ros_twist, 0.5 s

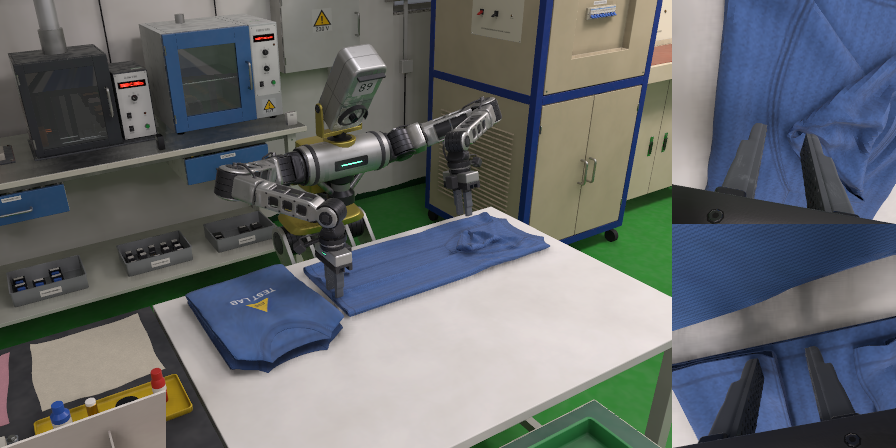R 490 -277 25, 1 0 -100, -100 1 -1, 36. L 380 229 72, 24 0 -97, 97 0 24, 30. Base. Camera 1686 -907 854, -79 43 -43, 49 87 -3

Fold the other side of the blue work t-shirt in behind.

right_twist: {linear: {x: -0.034, y: 0.003, z: 0.026}, angular: {x: 0.01, y: 0.02, z: 0.00}}
right_gripper: {position: 0.036}
left_twist: {linear: {x: 0.001, y: 0.000, z: 0.033}, angular: {x: 0.00, y: 0.19, z: 0.00}}
left_gripper: {position: 0.030}
cmd_vel: {linear: {x: 0.000, y: 0.000}, angular: {z: 0.000}}
